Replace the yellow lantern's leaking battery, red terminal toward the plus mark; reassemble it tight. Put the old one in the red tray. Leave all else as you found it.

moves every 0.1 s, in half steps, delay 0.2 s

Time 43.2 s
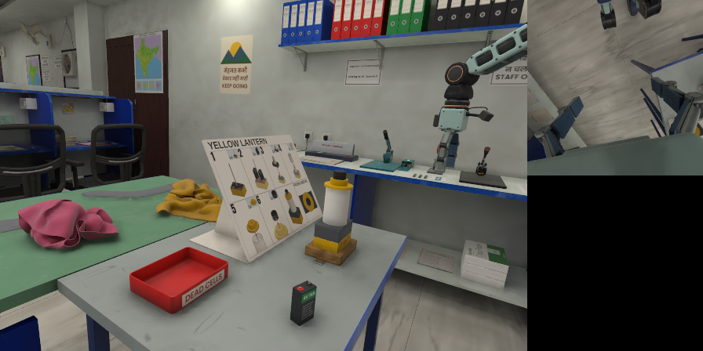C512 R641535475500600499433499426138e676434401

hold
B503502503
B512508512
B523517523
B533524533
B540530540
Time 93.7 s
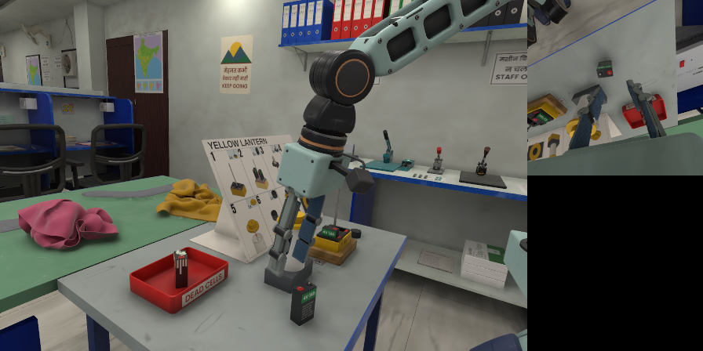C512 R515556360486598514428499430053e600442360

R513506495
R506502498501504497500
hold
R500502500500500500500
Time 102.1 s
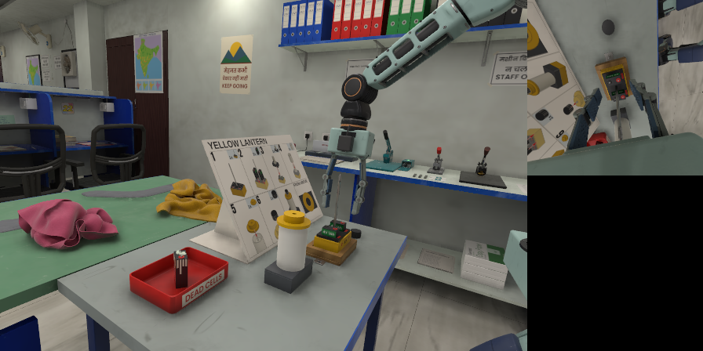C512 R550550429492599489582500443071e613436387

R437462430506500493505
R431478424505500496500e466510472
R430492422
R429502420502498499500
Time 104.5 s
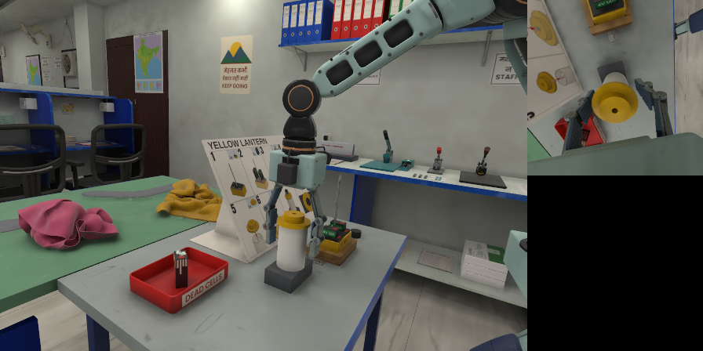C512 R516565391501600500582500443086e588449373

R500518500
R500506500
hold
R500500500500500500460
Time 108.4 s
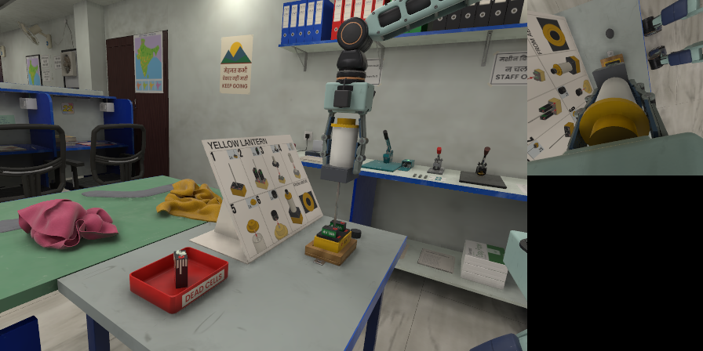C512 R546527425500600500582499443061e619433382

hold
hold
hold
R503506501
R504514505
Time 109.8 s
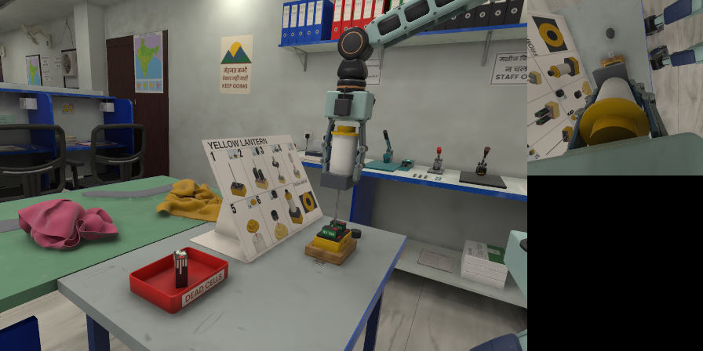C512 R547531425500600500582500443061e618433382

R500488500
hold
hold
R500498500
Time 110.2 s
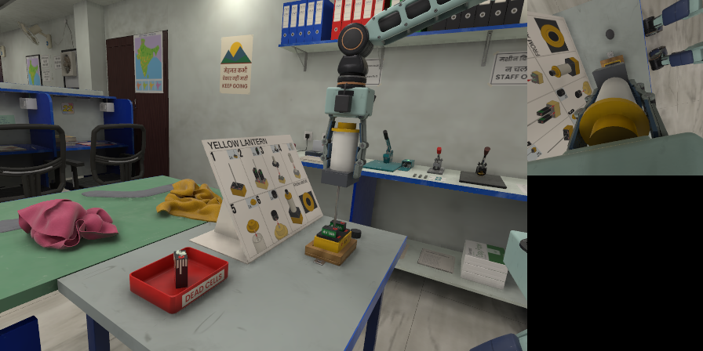C512 R547529425500600500582500443061e619433382

hold
R496504495
R493512492
R495518493
R499516498
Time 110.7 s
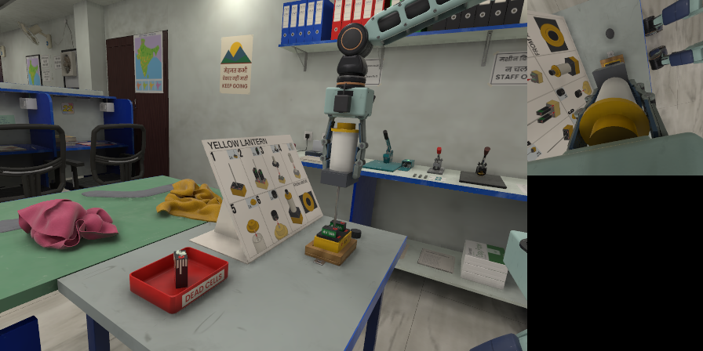C512 R546530425500600500582500443061e619433382

R500510500
hold
hold
hold
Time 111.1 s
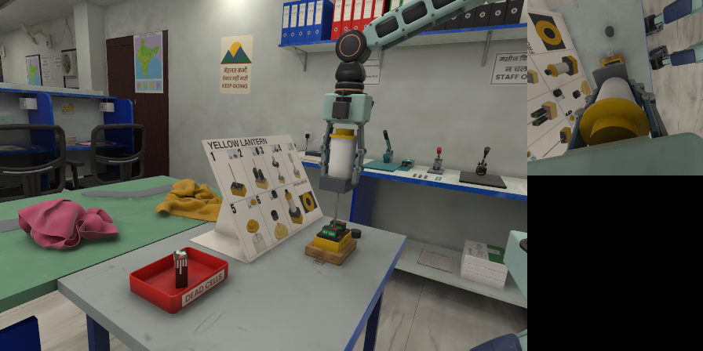C512 R546533424500600500582500443061e617434382

R500516500
R500536500
R500556500
R500566500e471510498
R500572500
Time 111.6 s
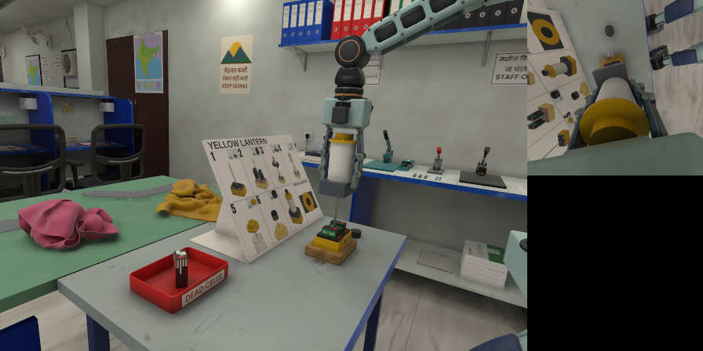C512 R546537424500600500582500443061e616434382

R499570498
R500564500
R500554500
R500542500
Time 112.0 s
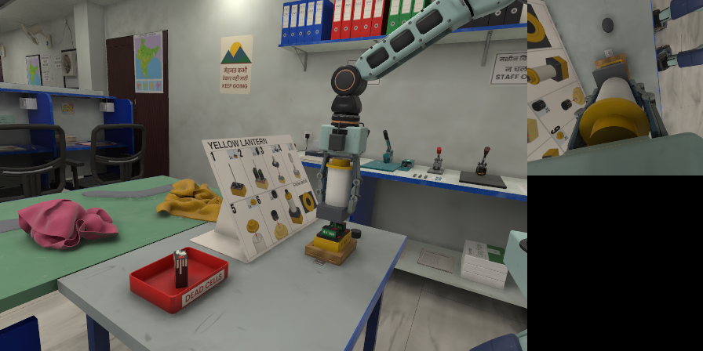C512 R546552424501600500582499442061e608437383

R500530500
R500516500
hold
hold
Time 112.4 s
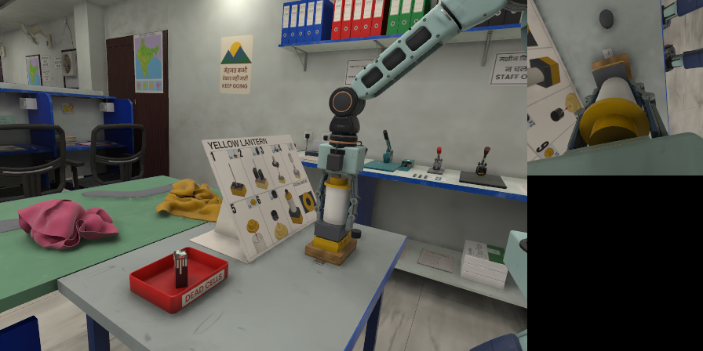C512 R546562424500600500582500442061e603439384

R500504500500500500523
hold
hold
hold
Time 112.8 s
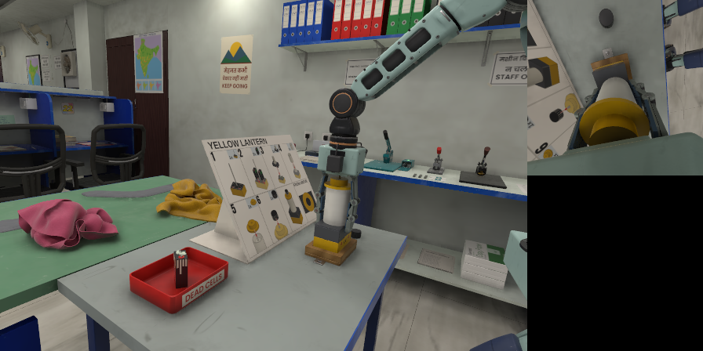C512 R546563424500600500582500442063e603439384

hold
hold
R502492499
R502474499
R500446500
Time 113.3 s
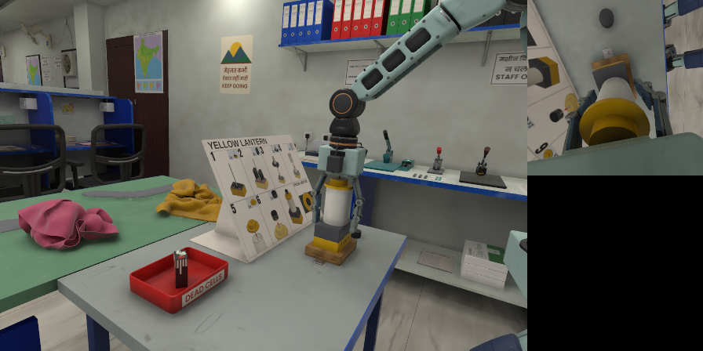C512 R546563424500600500582500442084e603439384

R500418500
R500400500
R503394501
R503394503
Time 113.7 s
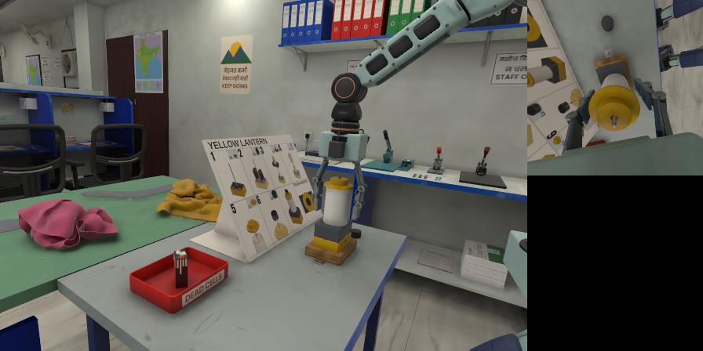C512 R546552424500600500582500442084e610436383

R504398505
R511418513499500498497
R522448524
R532488533500500500497
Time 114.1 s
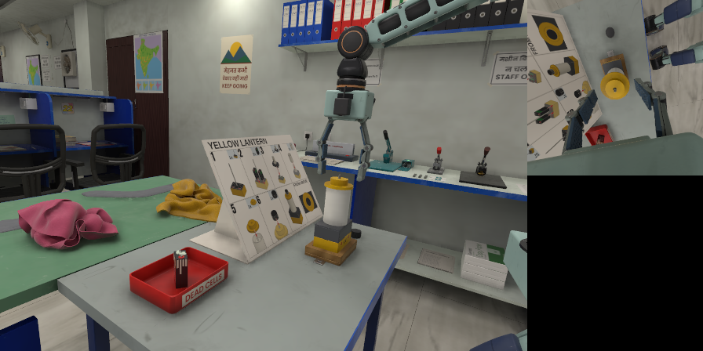C512 R546528425499600500582500443084e619433382

R540530543
R541562546499498498496
R541580546
R540590545500498500494
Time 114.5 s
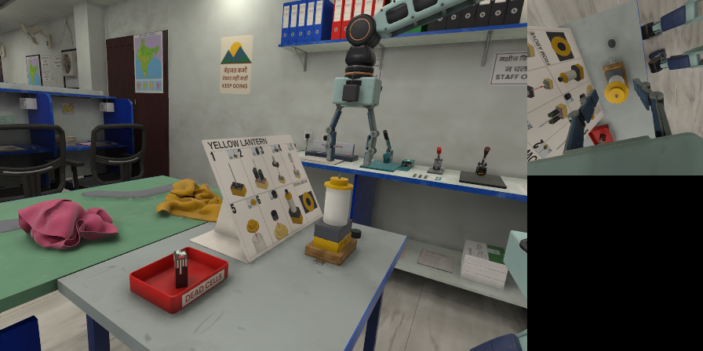C512 R553525432499600500582501443079e623432383

R540594543e467510515
R536596540502496499484
R531594536502494499500
R529590532500496500487
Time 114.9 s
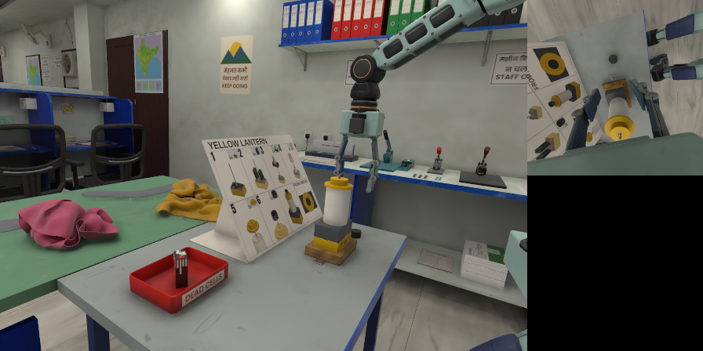C512 R562544442500600499583500444069e617434387

R523576526
R516558515503498501500
R510536509
R506518504
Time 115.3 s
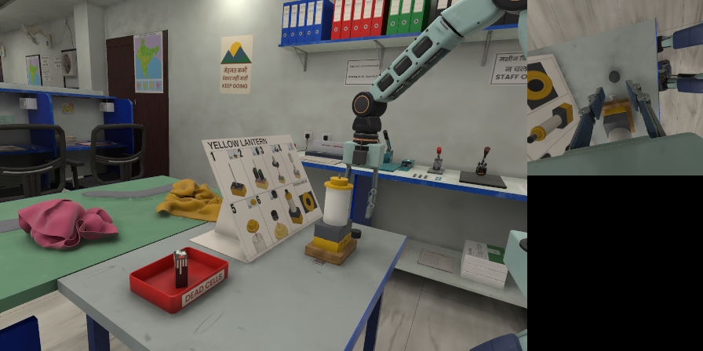C512 R568563449500600499584499446050e608439393

R501510502
hold
hold
hold
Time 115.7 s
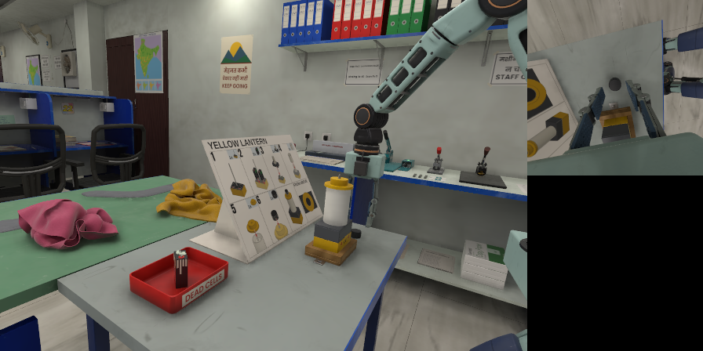C512 R570569450500600500585500447050e606440395

R500518500500500500496
R501536502
R499544503
R500538500
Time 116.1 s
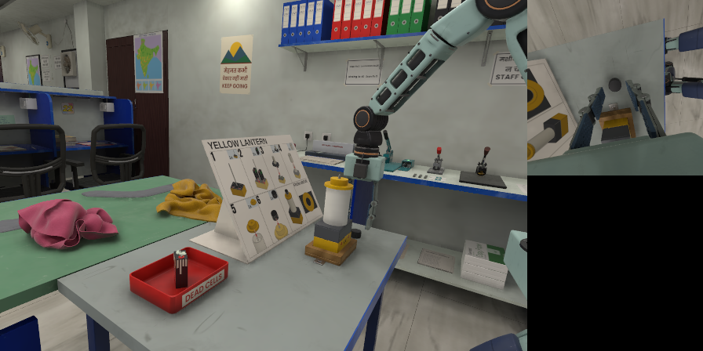C512 R570572450500600500585500447048e605441396

R500522500
R500506500
hold
R500500500500500500460
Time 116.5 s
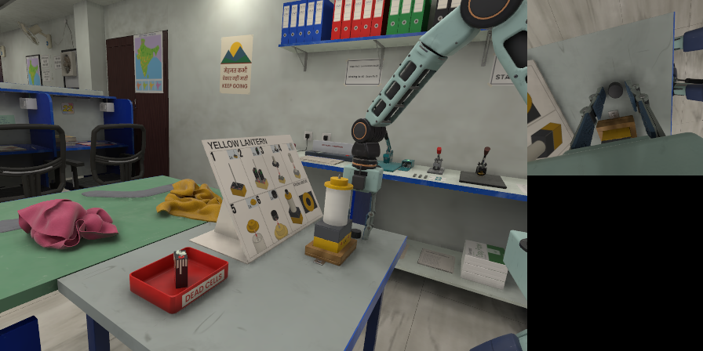C512 R570578450500600500585500447046e601444399

R500500500500500500460
R500500500500500500460
R500500500500500500460
hold
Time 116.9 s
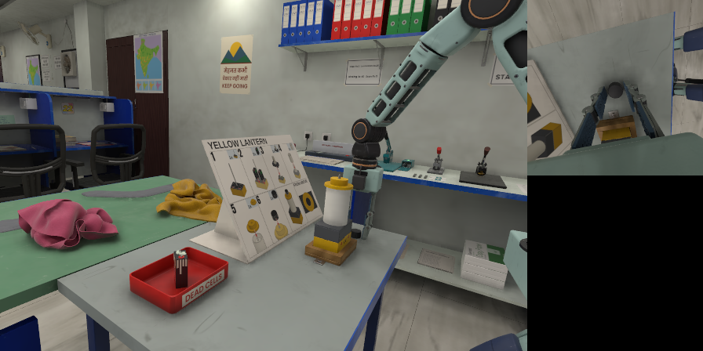C512 R570578450500600500585500447035e601444399

hold
hold
hold
R500482500500498500500
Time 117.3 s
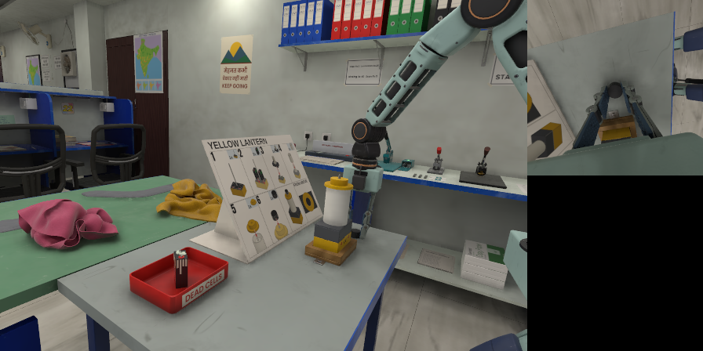C512 R570578450500600500585500447029e601444399

R502458499500494500500
R501432497500484500500
R502412493499474498500
R500398487499464498500
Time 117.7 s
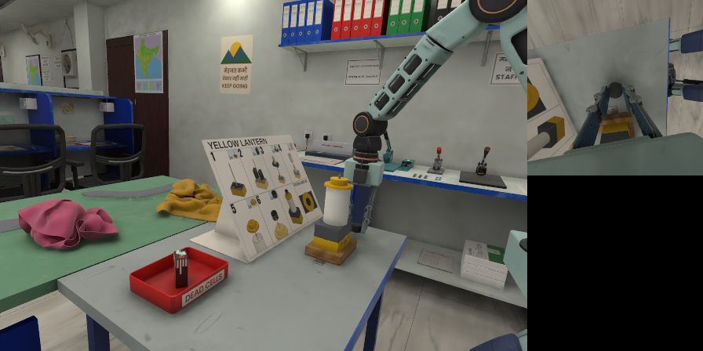C512 R570572450500600500586500450029e604442398

R497396482499456498500
R495396476499448498500
R491394471499440498500
R482402464497434499500
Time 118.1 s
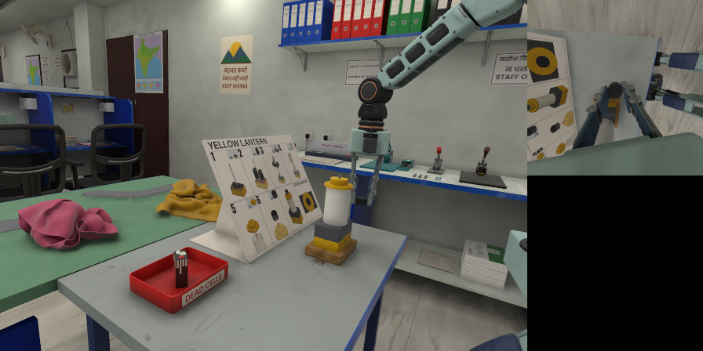C512 R569550447500600500597500477029e617435391

R473408457497430499500
R461420446499426498500
R449434438500426500500
R439466435500440500500
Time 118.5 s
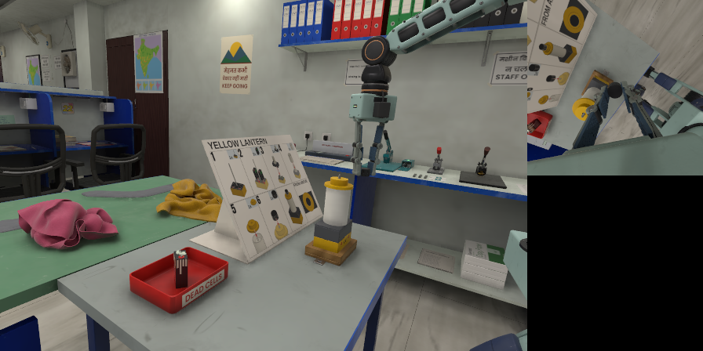C512 R565529439500600500596500528029e628431385

R438492438498454501500
R453508454497472499500
R470510471500484500500
R484508485
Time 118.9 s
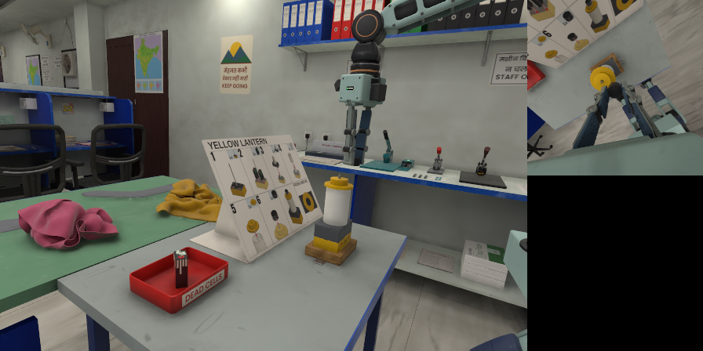C512 R553522425500600500577500564029e627431383

R490504491499496503500
R496502495
R499502498
hold
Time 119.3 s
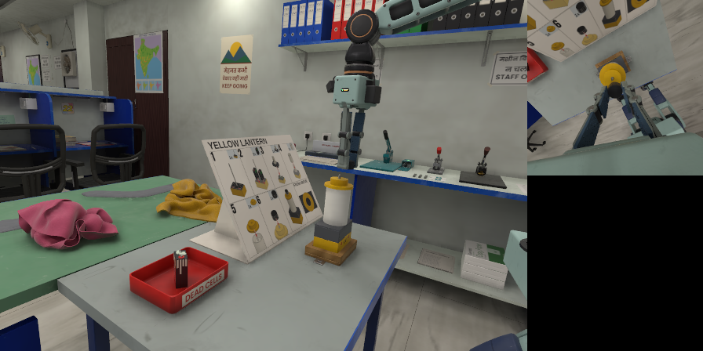C512 R549524422500600500573500569029e625432383

hold
R491504505
R485510512
R486518514
R489522511e478506500
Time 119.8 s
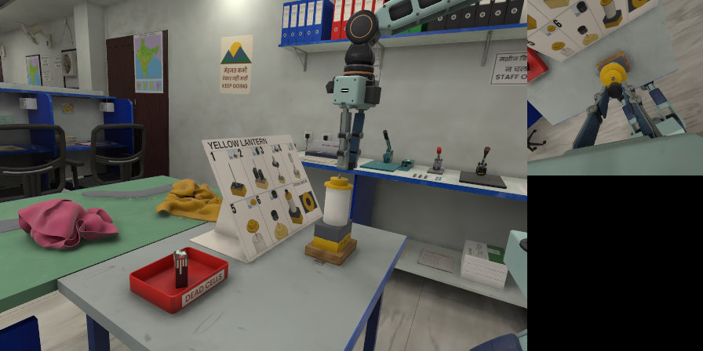C512 R548524422500600500573500569029e624432383

R493522505
R497520499
hold
R500502500
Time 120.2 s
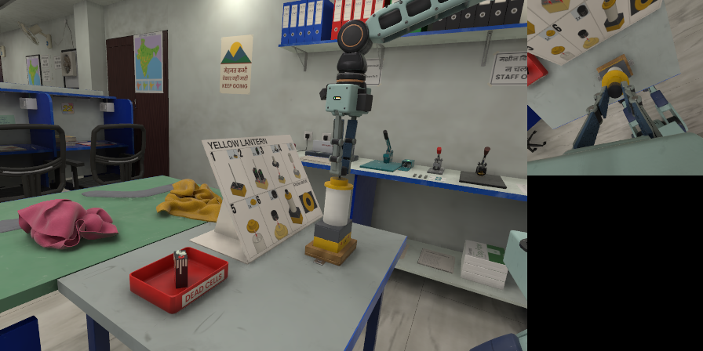C512 R546529424500600500573500569029e620433383

hold
hold
R500502500500550500500
R502502499500600500500
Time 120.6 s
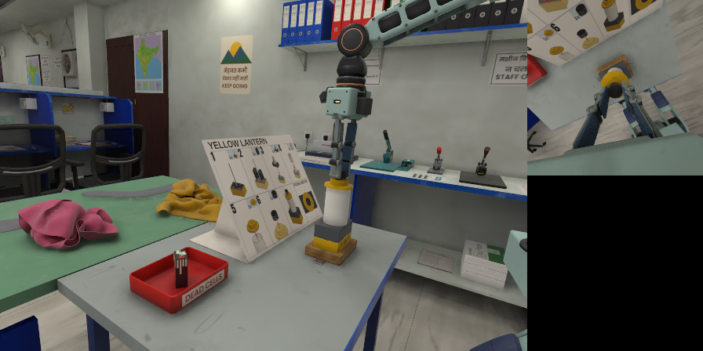C512 R546530424500600500573500569029e620433384

R501502497500616500500
R501502497500618500500
R499502498500618500500
R500502500500616500500
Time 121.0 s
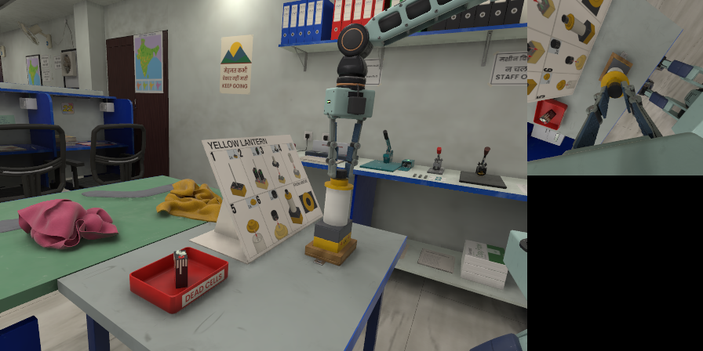C512 R546530424500600500600500505029e619433383

R499502498498618501500
R499500498499618503500
R499500498501618502500
R499502498500616500500e491502488
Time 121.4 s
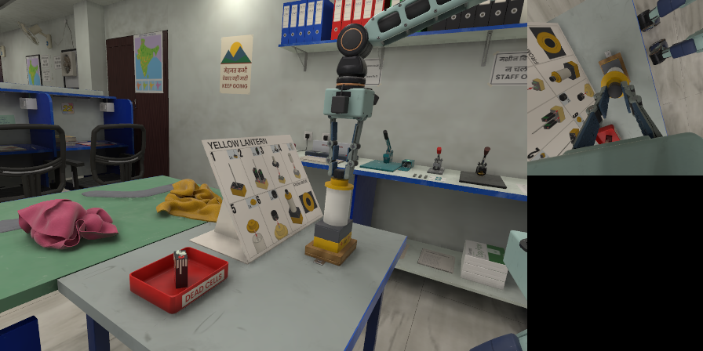C512 R546530424500600500566500425029e619433382

R500502500499620503500
R499500498501618502500
R499500498500618500500
R498502501500616500500
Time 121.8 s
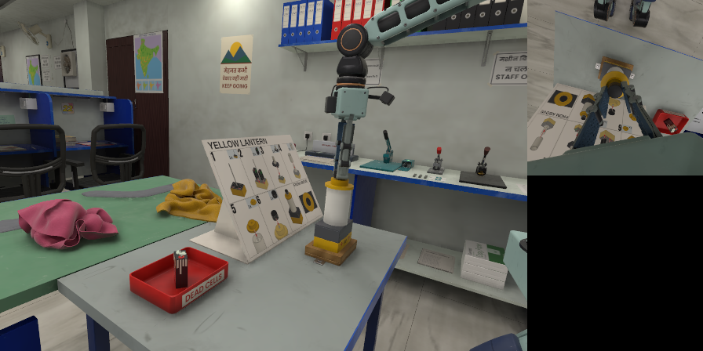C512 R546530424500600500482500402029e618433380

R498502501501618502500
R500500500501620502500
R499500498501618502500e492502486
R500500500501618502500
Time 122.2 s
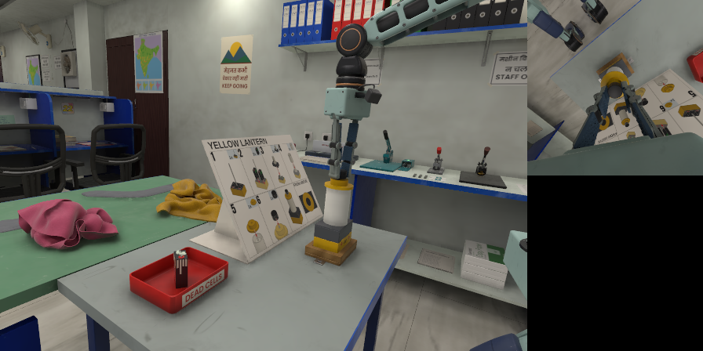C512 R546530424500600500412500452029e617434378

R499500498501616502500
R500500500499618503500
R498500501499618503500
R498500501501620502500e485504482
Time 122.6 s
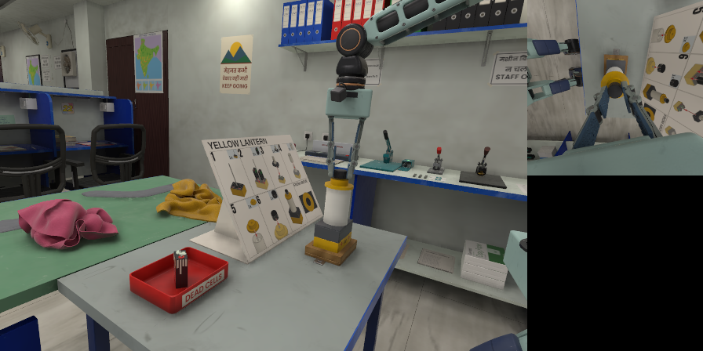C512 R546530424500600500408500538029e615434376

R500500500501616502500
R500500500501608502511
R500500500500566500500
hold
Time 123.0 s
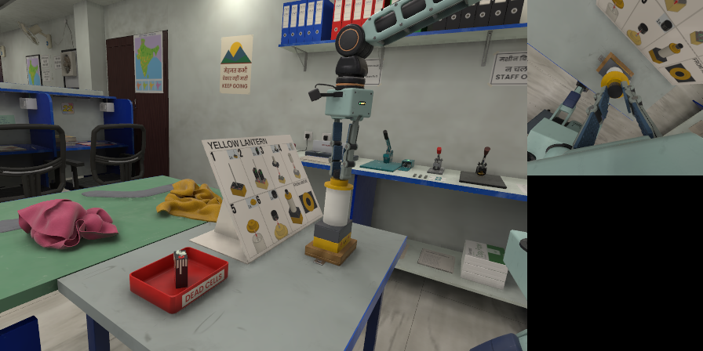C512 R546530424500600500472500596029e612435372

hold
R501500502500492500500
R500500500500450500500
R500500500502406499500
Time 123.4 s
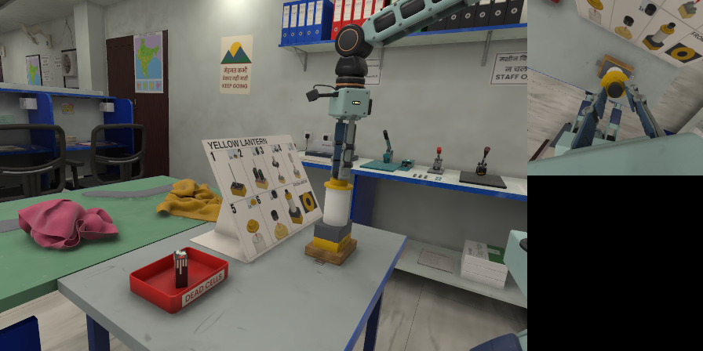C512 R546530424500600500491500600040e611435371

R503500501502386499500
R500500500500384500500
R500500500500382500500
R500500500500382500500
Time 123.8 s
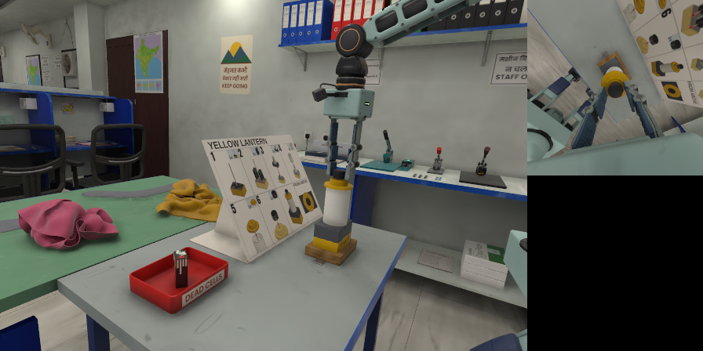C512 R546530424500600500422500563040e614434375

R500500500499382498500
R500500500499380498500
R500500500500382500500
R501500502500384500500
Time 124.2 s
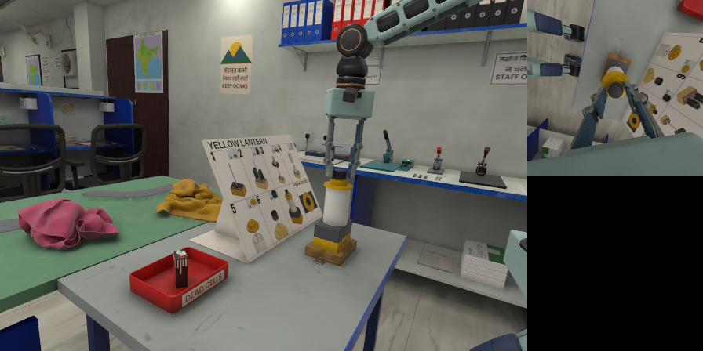C512 R546530424500600500401500488040e616434377

R500500500499382498500e501502502
R500500500499384498500
R499500498500380500500
R500498500500382500500
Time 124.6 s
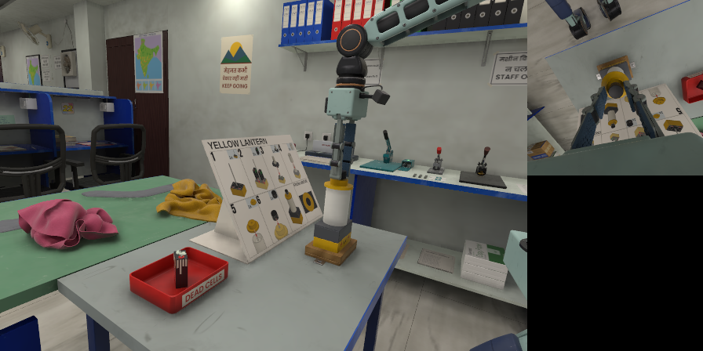C512 R546530424500600500447500415040e617433379

R500500500502382499500
R498500501502384499500
R500500500499384498500
R501500502499382498500
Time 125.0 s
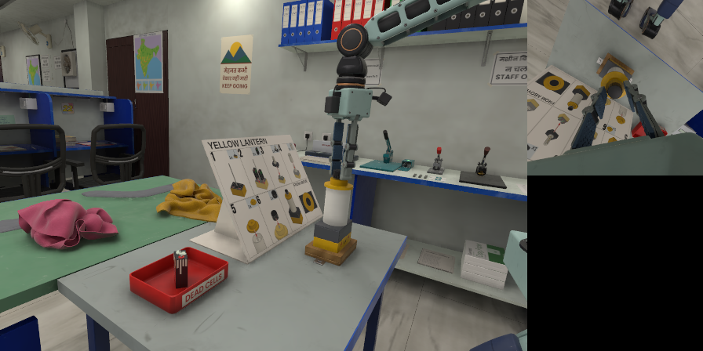C512 R546530424500600500534500406040e618433381

R501500502500382500500
R500500500500384500500
R500500500500384500500
R500500500500384500500
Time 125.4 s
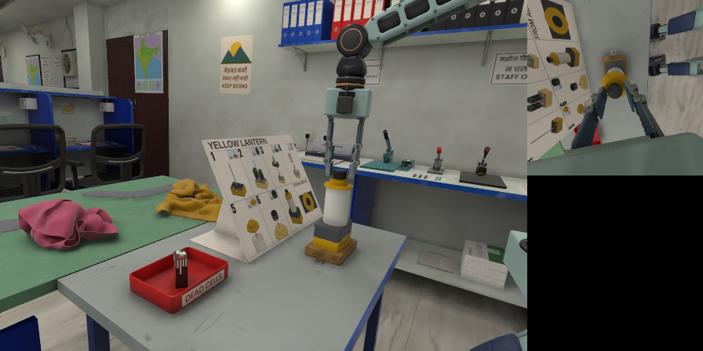C512 R546530424500600500595500468040e619433382

R500500500502382499500
R500500500502390499460
R500500500500430500500
hold
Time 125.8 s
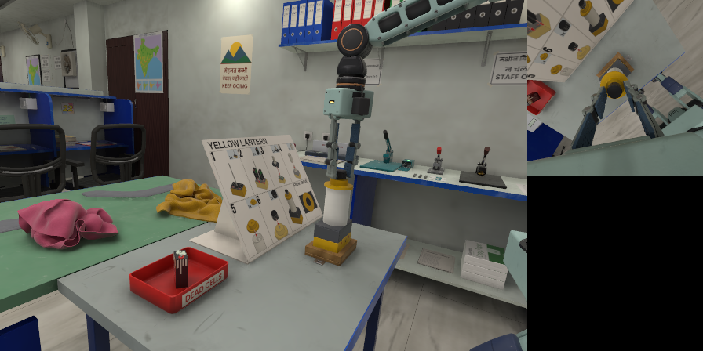C512 R546530424500600500585500552040e620433384

R500500500500498500500
hold
hold
R500500500500508500500
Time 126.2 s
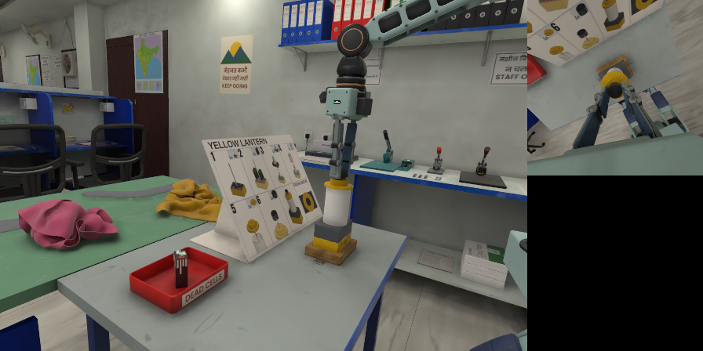C512 R546530424500600500573500569028e620433384

R500500500500550500500
R502500499498594501500e494500489
R502500499498614501500
R499500498500616500500
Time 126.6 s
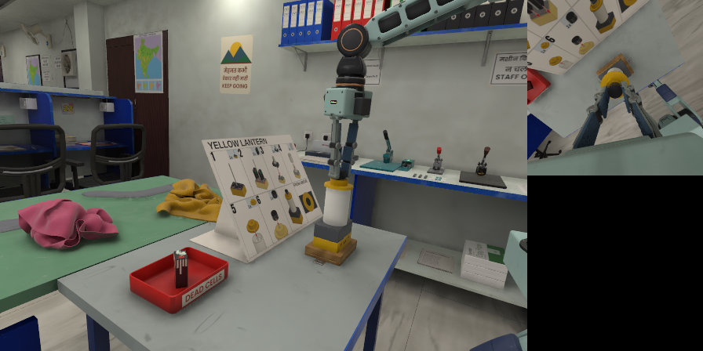C512 R546530424500600500588500547028e620433384

R500500500500616500500
R500500500501616502500
R500500500501616502500
R500500500501618502500
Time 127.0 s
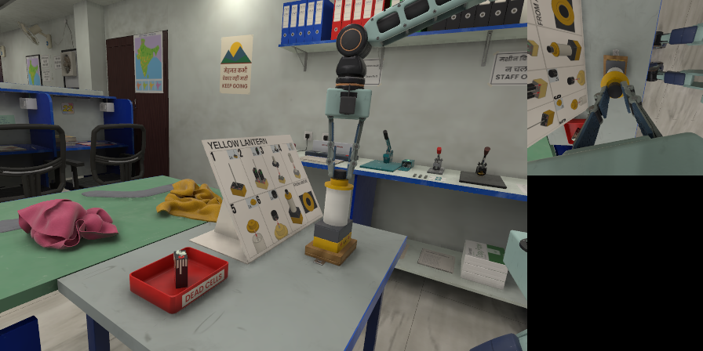C512 R546530424500600500592500461028e618433382

R498500501501620502500
R498500501501618502500
R500500500501618502500
R500500500501618502500e495500487
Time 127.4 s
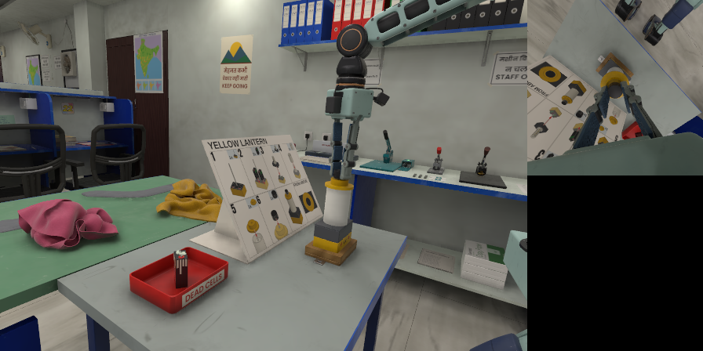C512 R546530424500600499527499404028e618433381

R500500500503620501500
R500500500502616499500
R501500502500618500500
R500500500500620500500
